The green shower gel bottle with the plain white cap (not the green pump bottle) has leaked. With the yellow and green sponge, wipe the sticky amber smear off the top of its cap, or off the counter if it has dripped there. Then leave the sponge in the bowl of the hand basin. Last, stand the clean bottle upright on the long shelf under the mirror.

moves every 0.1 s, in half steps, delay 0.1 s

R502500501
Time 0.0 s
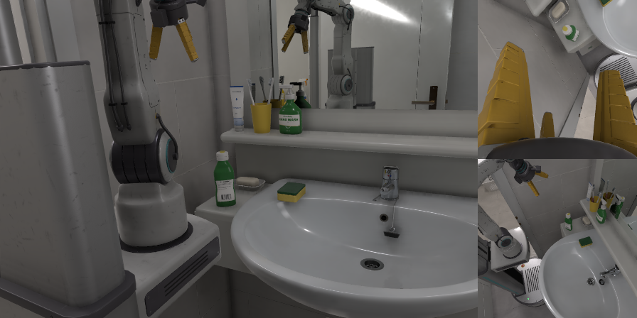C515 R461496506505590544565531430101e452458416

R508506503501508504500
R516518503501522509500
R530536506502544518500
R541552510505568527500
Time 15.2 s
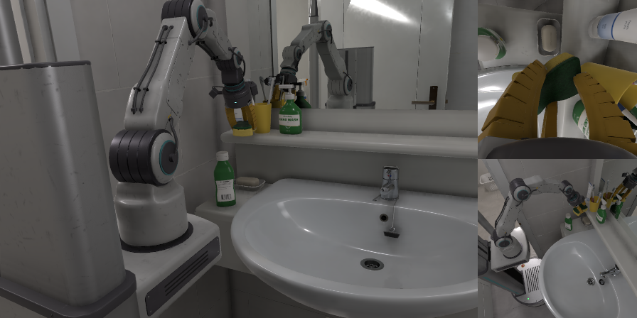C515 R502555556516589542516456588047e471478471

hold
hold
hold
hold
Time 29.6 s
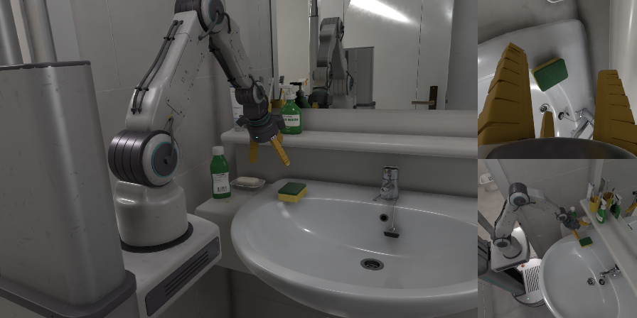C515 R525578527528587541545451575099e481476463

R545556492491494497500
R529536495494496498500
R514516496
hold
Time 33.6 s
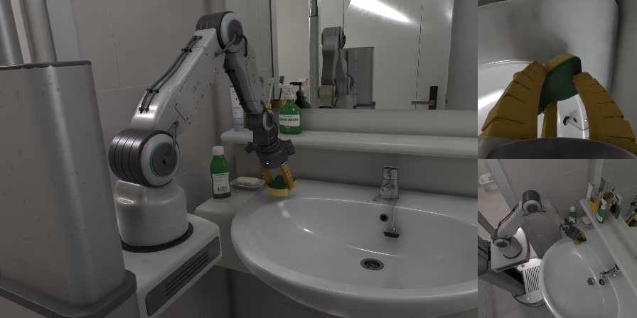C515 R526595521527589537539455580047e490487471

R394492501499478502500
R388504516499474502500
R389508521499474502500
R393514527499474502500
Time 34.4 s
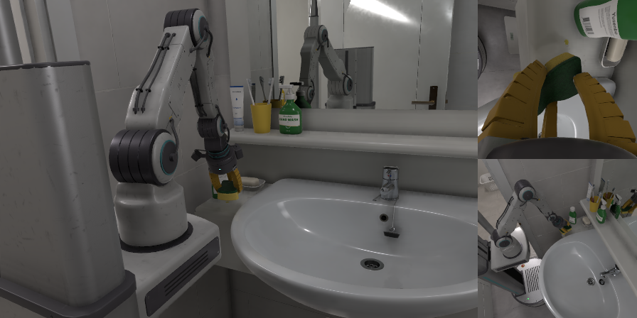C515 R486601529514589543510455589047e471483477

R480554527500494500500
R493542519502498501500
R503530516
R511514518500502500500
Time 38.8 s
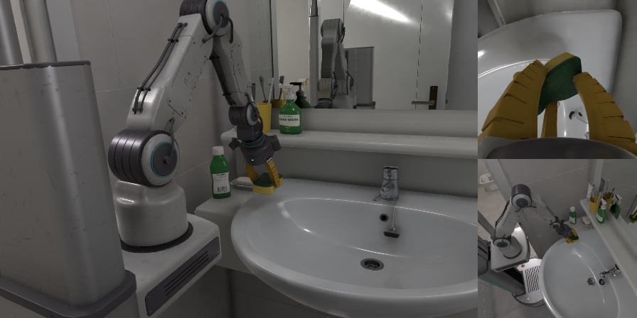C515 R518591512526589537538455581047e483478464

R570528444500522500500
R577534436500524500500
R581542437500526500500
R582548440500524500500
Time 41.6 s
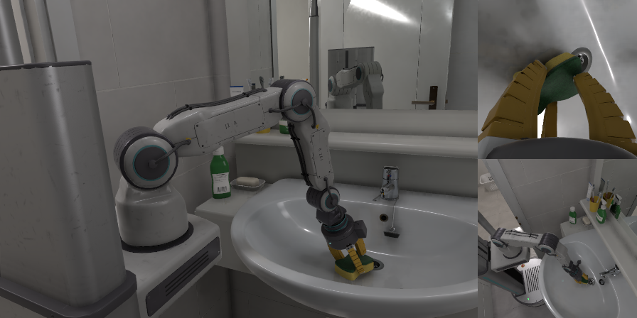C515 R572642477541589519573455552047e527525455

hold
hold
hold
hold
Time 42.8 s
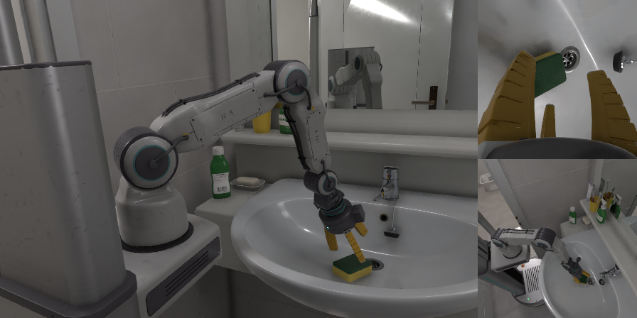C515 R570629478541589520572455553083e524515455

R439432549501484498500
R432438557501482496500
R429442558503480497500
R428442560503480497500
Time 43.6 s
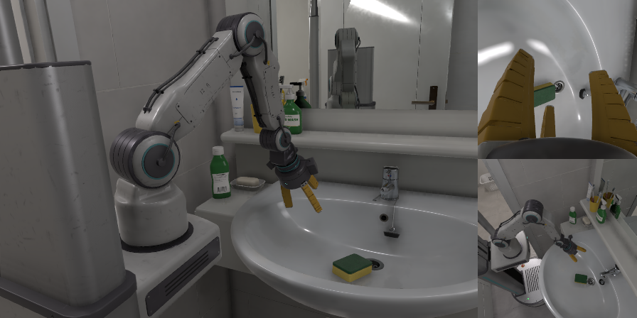C515 R542602500538586534553449568084e502489463

R427442559503478499500
R428442562503478497500
R427442559503478497500
R427442559503478497500
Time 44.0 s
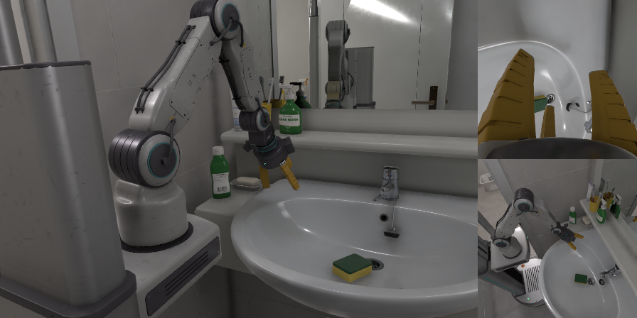C515 R527589512534584542540447575084e489480463

R426442561504478499500
R425444563504478499500
R423450562504480499500
R421456564506480500500
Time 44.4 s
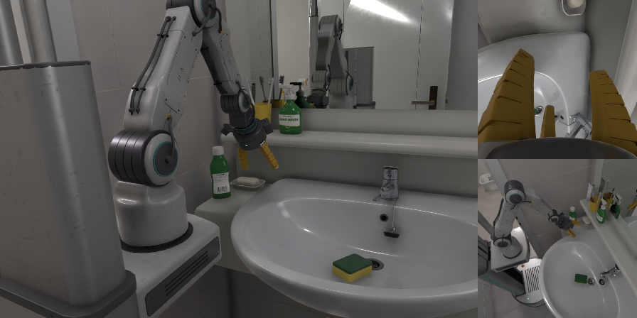C515 R511577525528583549527445579084e477473461

R418464567508482501500
R415470568509484503497
R415478568511486506500
R417484569511488506500
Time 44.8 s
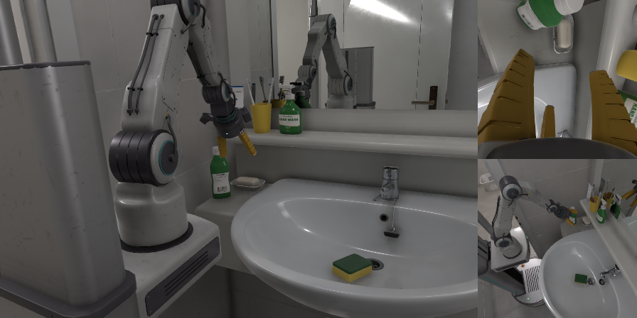C515 R495570538520580556517440578084e468471462

R421490564511488506500
R430490556509490505500
R451494538507494505500
R471496522
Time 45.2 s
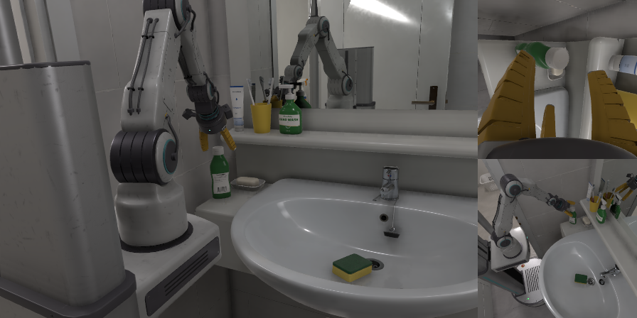C515 R479568551513577563514436576081e463473467

R486498510
hold
hold
R501500498500500500500
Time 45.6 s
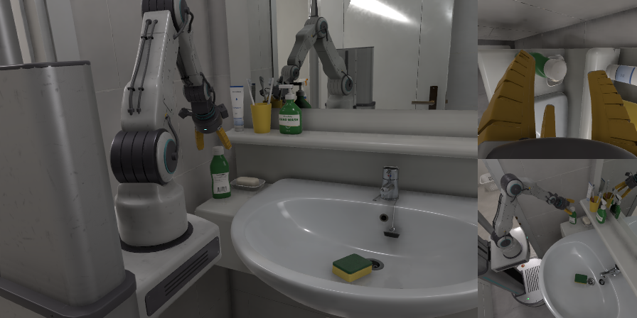C515 R477567553512576564514435575081e461474468

hold
hold
hold
R503500497
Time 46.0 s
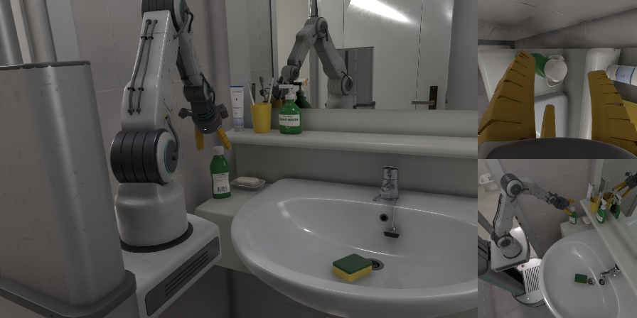C515 R477567553512576564514435575081e461474468

hold
hold
hold
R504506506500500500494
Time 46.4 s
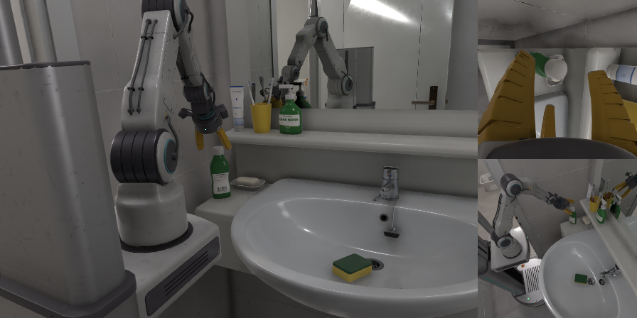C515 R477567553512576564514435575081e461474468

R506516513500500500484
R505528521
R505534527500500500479
R507536528
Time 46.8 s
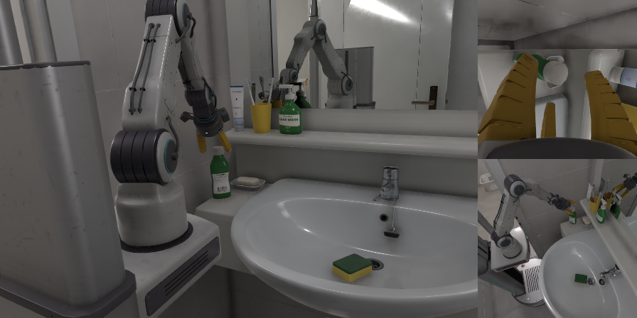C515 R477572556512576563514436575070e462476471

R508532526502500501490
R506524519
R504518514
R504508508
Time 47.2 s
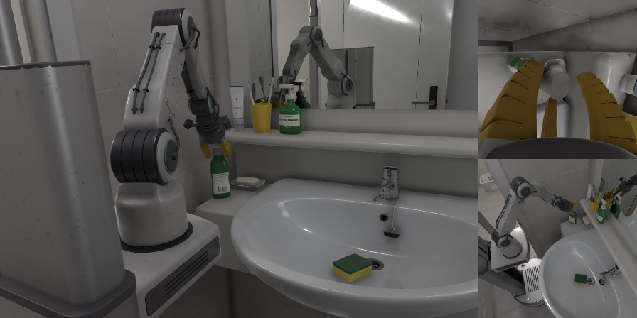C515 R479578562512576564514435575057e463482478

hold
hold
R501498498500500500467
hold
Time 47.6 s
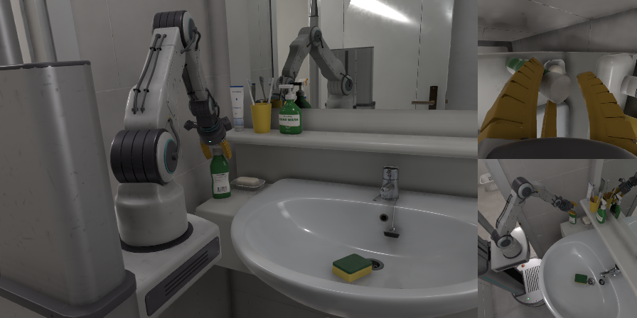C515 R479579562512576564514435575057e463483479

hold
hold
hold
hold
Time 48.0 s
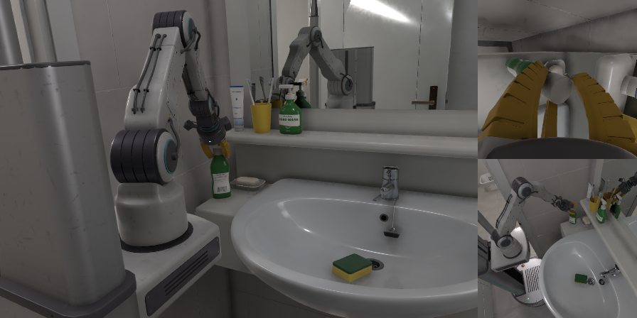C515 R479579562512576564514435575043e463483479

hold
hold
hold
hold
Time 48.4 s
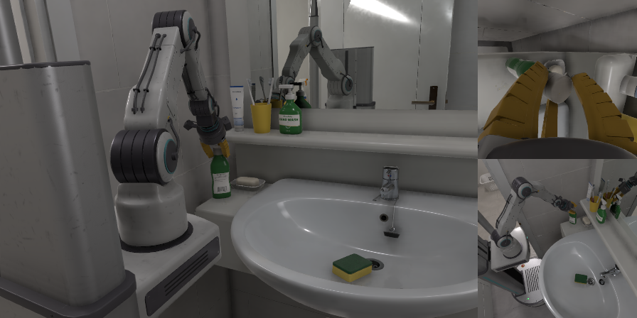C515 R479579562512576564514435575041e463483479

R501490498
R499474496
R498444493
R499422489
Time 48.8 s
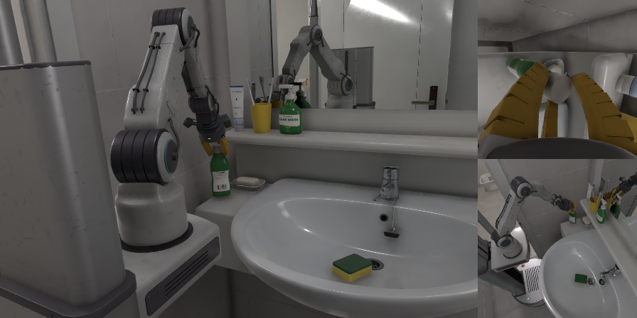C515 R478575562512576564514435575041e463482478

R514410484500502500500
R531412477500506500500
R555422468502512501500
R573434462502516501500
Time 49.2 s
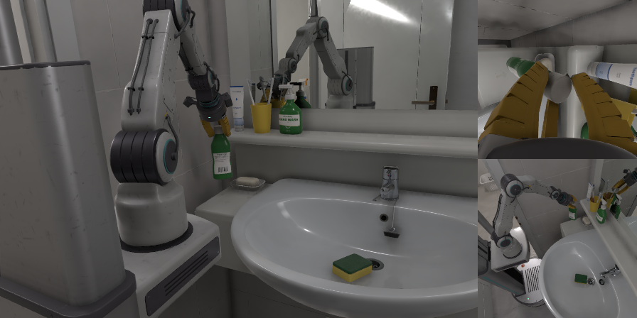C515 R482557558514576563516435575041e462474468

R584440459500518500500
R586440460500518500500
R588442459500518500500
R588442459501520498500
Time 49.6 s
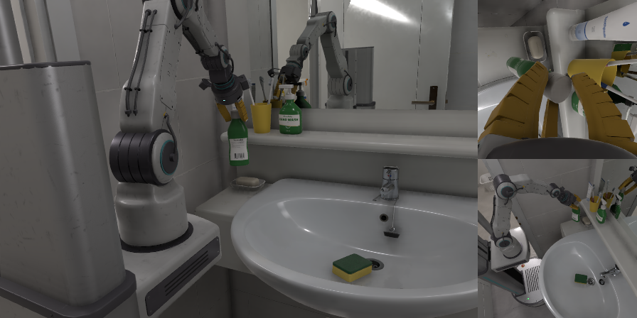C515 R499544550522576561526435572041e465468458

R588440459500520500500
R587440458500520500500
R587440458501520498500
R588442459501518498500
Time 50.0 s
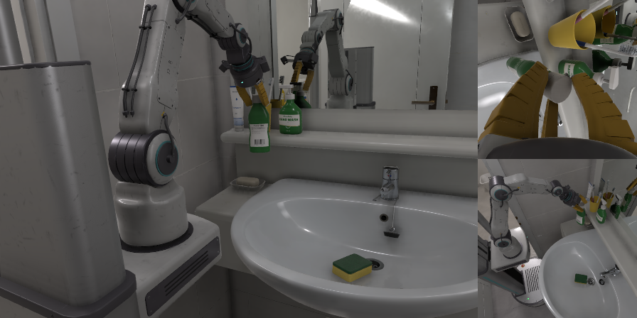C515 R516532541530577557536436568041e468466451

R590444461501518498500
R590448468502520501500
R594458480502518501500
R597468495501516498500
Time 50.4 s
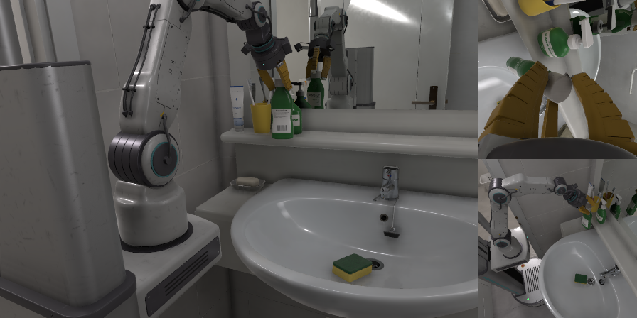C515 R535521534538576552545435562041e472466448

R595484512501512498500
R590494523501510498500
R586500532500508500500
R583502535503506499500
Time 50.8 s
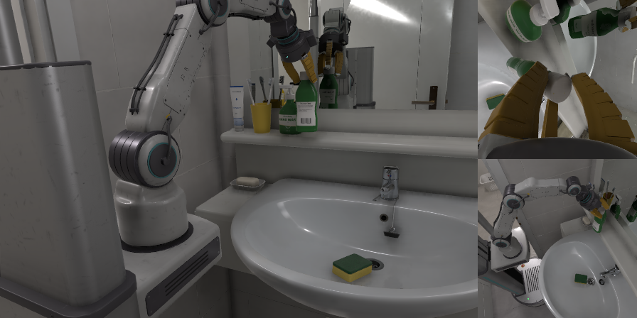C515 R554518537542577548550436558041e483473456

R573504534503506499500
R562504530
R540508520503502499500
R520516509
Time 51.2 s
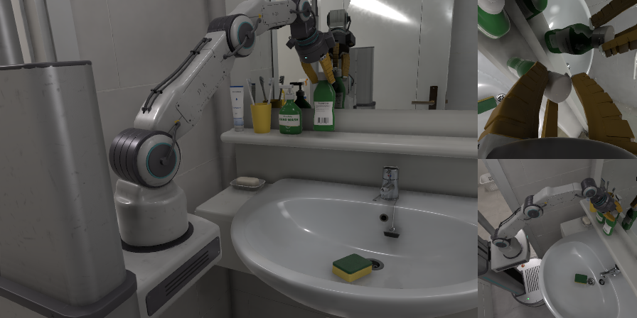C515 R568520544544577547552436556041e497489468

R504510499
hold
R499496497500500500500
hold
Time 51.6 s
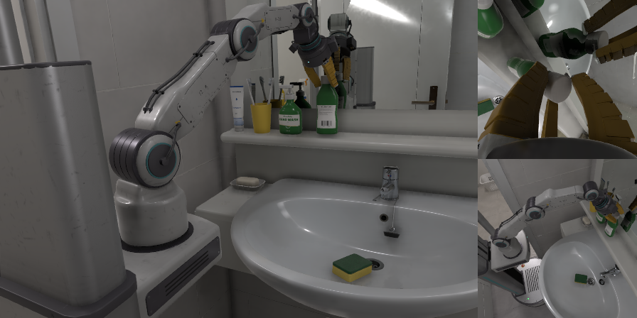C515 R570523545544576547552435556041e498491469

hold
hold
hold
R499496497
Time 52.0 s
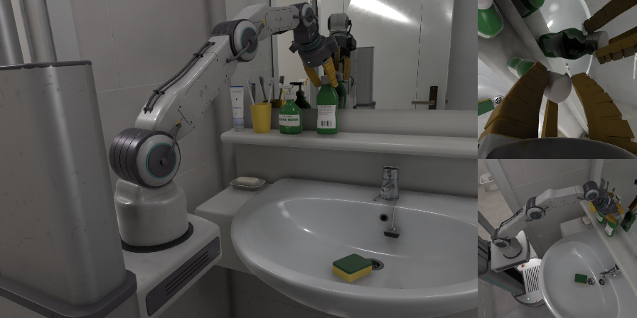C515 R570523545544576547552435556041e498492469

R497496497
hold
hold
hold
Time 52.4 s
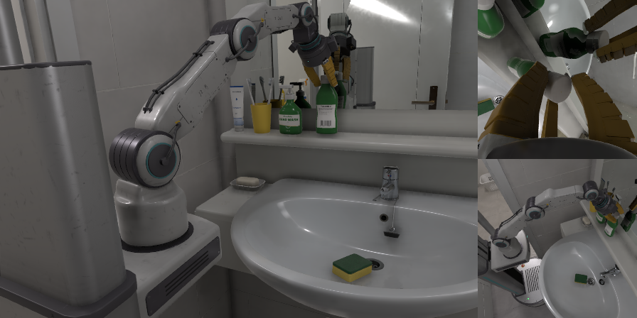C515 R569522545544576547552435556041e498491469

hold
R501500498
R501504498
R499508497
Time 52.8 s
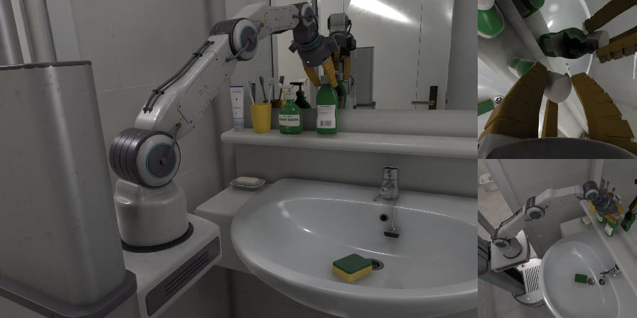C515 R569523545544576547552435556041e498491469

R499506497
R499506497
R501506498
R501498498
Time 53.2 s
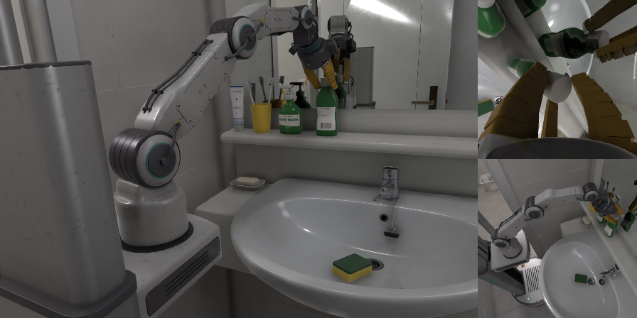C515 R569524545544576547552435556041e498490468

hold
hold
hold
hold
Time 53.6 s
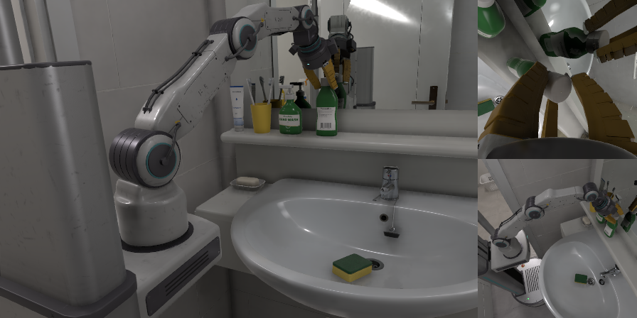C515 R569524545544576547552435556041e498490468

hold
hold
R500500500500500500525
R499498497500500500527
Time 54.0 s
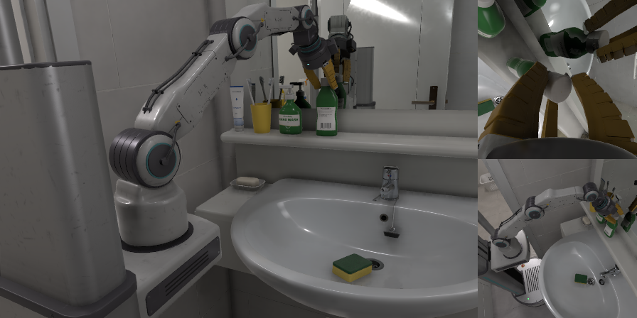C515 R569524545544576547552435556041e498490468

R494492494
R486482485500500500531
R477466475
R466460463500500500532
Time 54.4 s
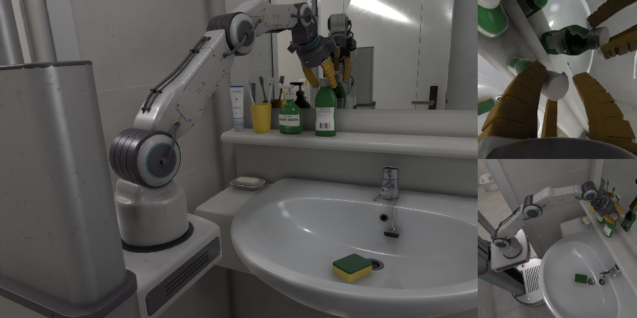C515 R568522543544576547552435556049e496488467

R458464451497500503500
R448468442494500504527
R443480438493500508500
R440490435490500509519
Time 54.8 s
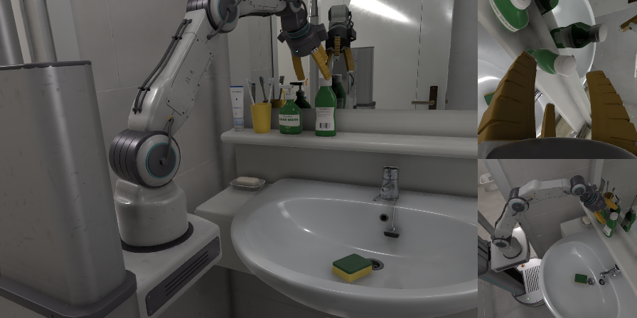C515 R558514532543578546553437557082e488476458

R442496435490500511500
R446494441490500509506
R462496457491500507500
R476498473
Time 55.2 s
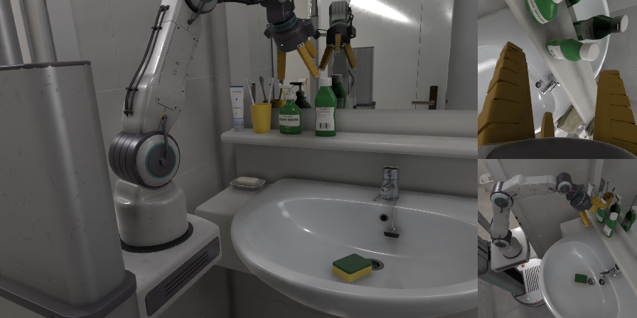C515 R546513519538583540557445561101e478467448

R491502489497500503500
hold
R502500501
hold
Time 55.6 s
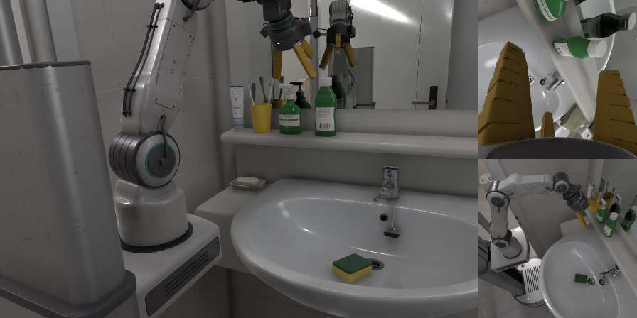C515 R544513517537585539558447562101e476466445

hold
hold
R502502501
R504502501
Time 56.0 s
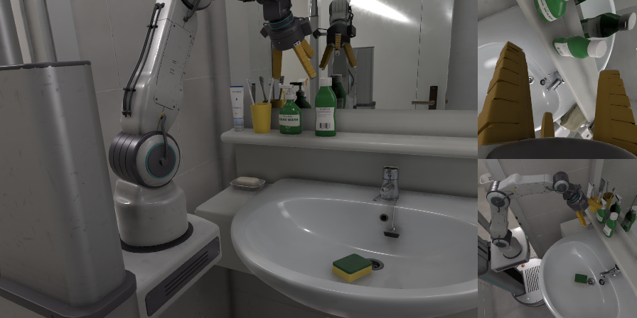C515 R544513517536585539558447562101e476466445

hold
hold
hold
hold
